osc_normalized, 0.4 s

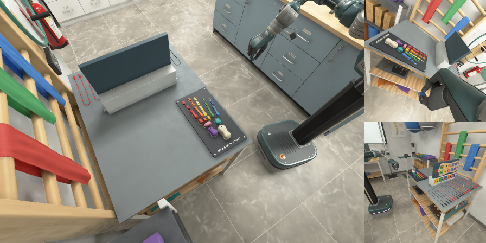R 456 -306 1010, 1 1 -100, 100 5 1, 1, tips 15 34 125, 16 57 126, 7 44 71, -10 41 62, -21 39 57. Base. Camera 1022 330 1692, -11 -47 -88, -96 27 -2

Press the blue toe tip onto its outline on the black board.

[0.252, 0.060, -0.130, 0.058, -0.004, 0.000, 1.00, 0.000, 0.000, 0.000, 0.000, 0.000, 0.000, 0.000, 0.000, 0.000, 0.000, 0.000, 0.000, 0.000, 0.000, 0.000, 0.000, 0.000, 0.000]
